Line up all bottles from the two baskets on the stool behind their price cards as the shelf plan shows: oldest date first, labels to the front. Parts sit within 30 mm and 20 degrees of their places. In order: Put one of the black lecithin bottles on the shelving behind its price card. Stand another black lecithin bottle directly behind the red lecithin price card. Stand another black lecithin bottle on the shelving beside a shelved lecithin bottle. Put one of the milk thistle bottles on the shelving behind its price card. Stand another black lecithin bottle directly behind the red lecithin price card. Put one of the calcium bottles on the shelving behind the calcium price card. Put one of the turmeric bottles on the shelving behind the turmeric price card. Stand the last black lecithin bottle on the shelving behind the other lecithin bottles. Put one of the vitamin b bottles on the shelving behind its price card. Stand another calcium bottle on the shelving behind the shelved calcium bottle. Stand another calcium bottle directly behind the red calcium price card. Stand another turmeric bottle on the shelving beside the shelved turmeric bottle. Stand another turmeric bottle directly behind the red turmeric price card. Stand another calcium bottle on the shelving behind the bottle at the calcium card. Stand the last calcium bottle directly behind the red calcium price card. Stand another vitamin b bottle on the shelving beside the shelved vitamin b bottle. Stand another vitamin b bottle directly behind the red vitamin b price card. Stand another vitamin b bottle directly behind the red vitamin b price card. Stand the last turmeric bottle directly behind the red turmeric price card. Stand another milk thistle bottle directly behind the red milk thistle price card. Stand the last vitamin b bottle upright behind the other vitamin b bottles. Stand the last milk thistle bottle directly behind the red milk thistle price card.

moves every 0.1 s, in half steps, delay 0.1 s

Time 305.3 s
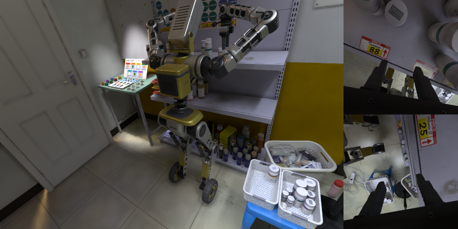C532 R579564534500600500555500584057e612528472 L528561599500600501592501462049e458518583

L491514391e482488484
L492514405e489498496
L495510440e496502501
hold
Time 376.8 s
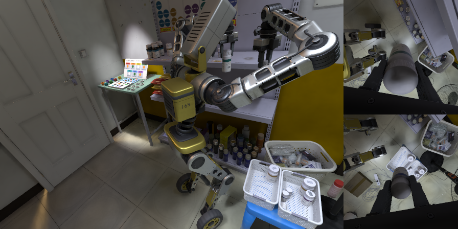C532 R600570444501600500593499537032e604538376 L574569506500600500598500521051e513521544

R501470498e503464497 L500470500e501462503
Re503480499
hold
L500500500
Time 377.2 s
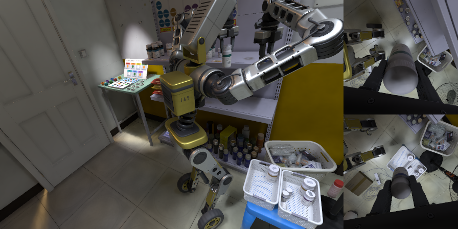C532 R600565444501600500593499537032e604533376 L574564506500600500598500521051e513516544

hold
hold
B500500501
B498500508
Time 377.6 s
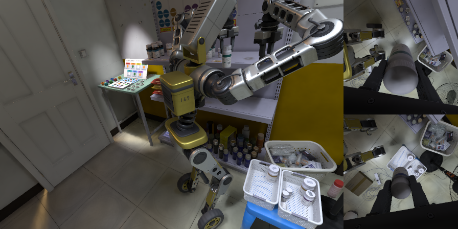C532 R600565444501600500593499537032e604533376 L574564506500600500598500521051e513516544

B494500521
R499498502 L497498501 B489500537
R497498503 B485499551
L497498501500498500500 B482499561
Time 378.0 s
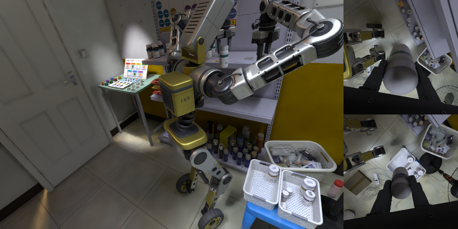C532 R597565450500600500590500544032e606533384 L566564509500600500596500528051e499516542

B480499568
R500500500500498500500 L497498501 B479499572
L497498501 B479498573
B480498569
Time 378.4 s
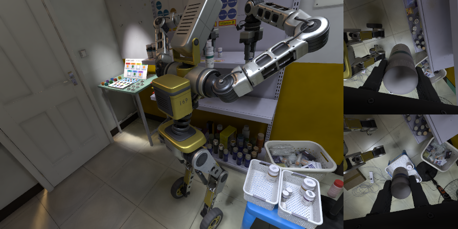C532 R587565462501600500580500560032e608533397 L546564515500600500589500546051e477516536

B482499561
B485500550
B489500538
L503500500 B494500523
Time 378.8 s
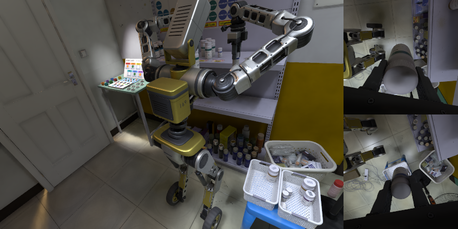C532 R574565473501600500567500575032e607533414 L523564516500600500578500562051e450516523

B500500511
R503500497500502500500 L504500499 B509500511
B523500524
R501500504 L501500504 B537501541
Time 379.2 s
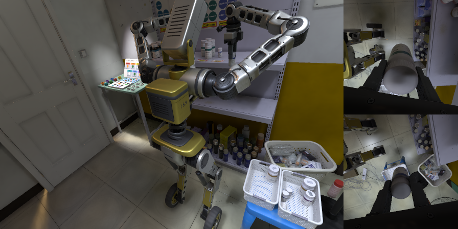C532 R573564477501600501564499577032e610533422 L520564518500600501575500566051e448516524

B548502555
L499500506 B556503565
B560504570
B561504570
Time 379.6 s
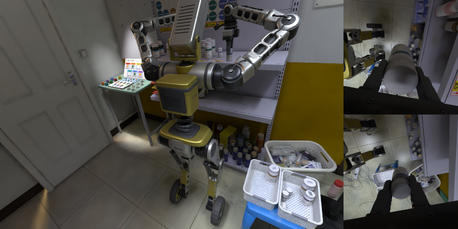C532 R576565508501600500550499587032e622533463 L516564539500600500563500578051e444516533

R498500501 B558504566
B551503559
B541502548
B529501534
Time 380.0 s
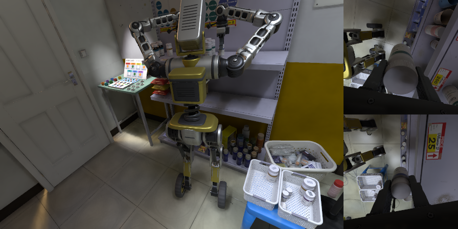C532 R572565542501600500532500595032e626533504 L508564562500600500547500588051e439516541

R501498496 B515501518
L501498496
R500498494 L501498496
hold
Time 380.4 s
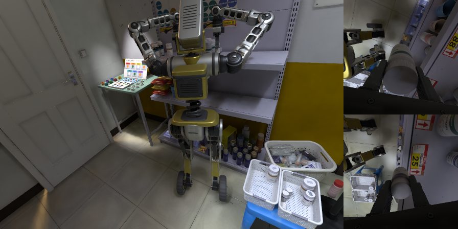C532 R570565550501600500528500596032e626533511 L505564567500600500543500590051e438516542

hold
hold
L500498500
hold
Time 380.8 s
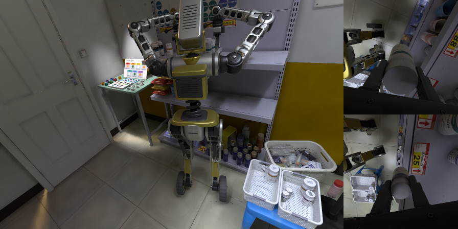C532 R570565549501600500528499596032e626533511 L505564567500600500543500590051e438516542

hold
R500500500500504500500 L505498503
R500500500500524500500 L524498518500496500500
R500500500500546500500 L549498536500490500500
R500500500500558500500 L573498554500484500500
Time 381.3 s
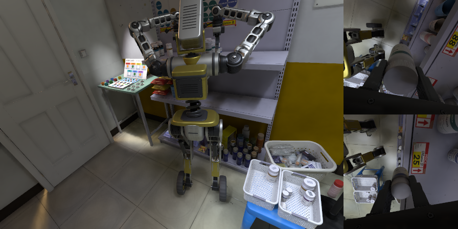C532 R570565550501600500539499592032e626532510 L509564569500600500541500591051e444515545

R502500499501560502500 L589496565500482500500
R502500499501560502500e498484484 L595496571500480500500
R500498500500560500500 L597498573501480498500
R498498501500560500500 L594502569501482498500
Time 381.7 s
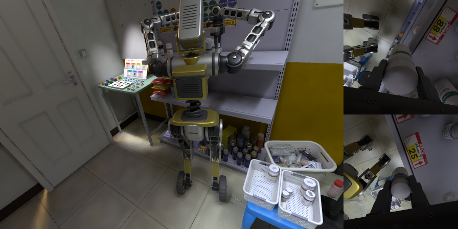C532 R570565550500600500575500566032e626529508 L527563584499600499528501596051e467516552

R498500501500558500500 L589506567502486499500
R502500499500558500500 L573516554502492499500
R502500499502560499500e496484485 L552524539
R499498498502560501500 L527526524
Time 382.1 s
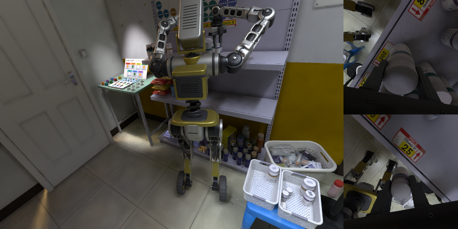C532 R571565550501600500596499527032e625526506 L544566597500600499520501598051e488525556

R498498499501556502500 L511524511
R500500500500534500500 L505514503
R500500500500512500500
L500500500
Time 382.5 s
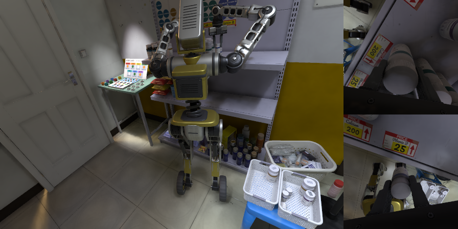C532 R570565550500600500600500496032e624525504 L547570599500600500520500598051e489527557

R500500500500500500500
L500502500500500500510
L500502500500500500506
hold
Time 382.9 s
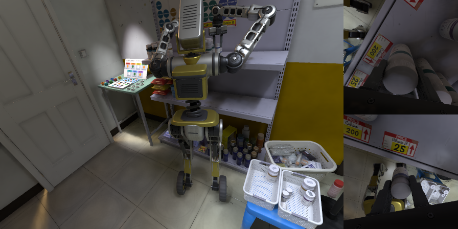C532 R570565550501600500600500495032e624525504 L547570599500600500520500598061e489527557

L500500500
L500494500
L500466500
L497438497
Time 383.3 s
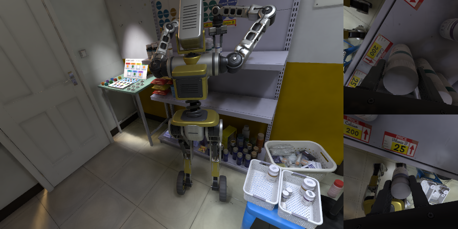C532 R570565550501600500600500495032e624525504 L547569599500600500520500598057e490527557

L484432486500504500500
R502500501500506500500 L466446476498510501500
R507502510500530500500 L444466462498520501500
R517506522500558500500e496490493 L429484447500528500500
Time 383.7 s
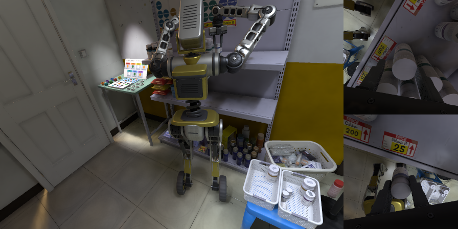C532 R571565550500600500600500491032e624525504 L542556595500600499525501597057e484521554

R525508528500576500500e493488491 L416492436500534500500e380456479
R528510532500586500500e492490494 L403496427500538500500
R530512533500592500500e493492496 L396504423500540500500
R531510535502596499500e491490498 L395516421498542501500
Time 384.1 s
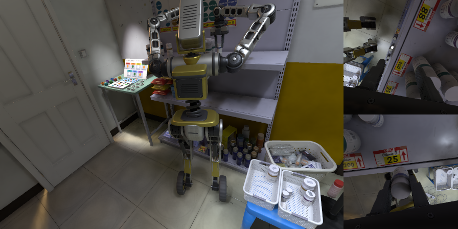C532 R576567556500600500578500438031e623523503 L524555581500600500549500587057e456514548

R529510536502596499500e490488501 L408530432498540501500
R531512535502596499500e486488502 L435546452499534502500
R531512537500596500500 L463544471499522502500
R531512537500596500500e496504514 L484524488498510501500
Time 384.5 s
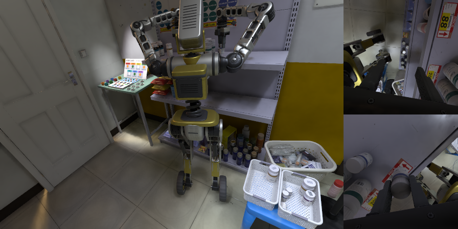C532 R582569564500600500518500402031e620520503 L507562568500600500571500571057e438518545

R531514535500594500500e499508517
R532518535502594499500e494502514
R534524538502576499500e492502515
R537534542500538500500e499514525
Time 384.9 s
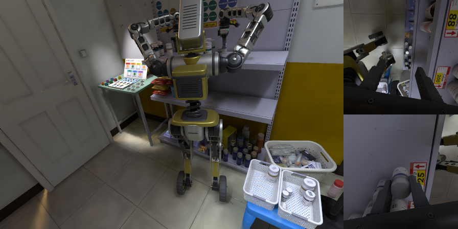C532 R589573572500600500451500413031e619521507 L506564567500600500572500569057e437518545

R534540538500510500500e510530528
R522538525e516532520
R509526510
R502512501 L499500498
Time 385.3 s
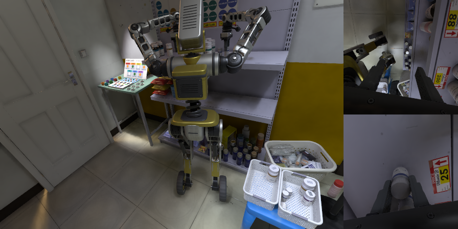C532 R594581579500600500443500418031e621527512 L506564567500600500572500569057e438518545

hold
hold
hold
R500500500500500500510
R500500500500500500508
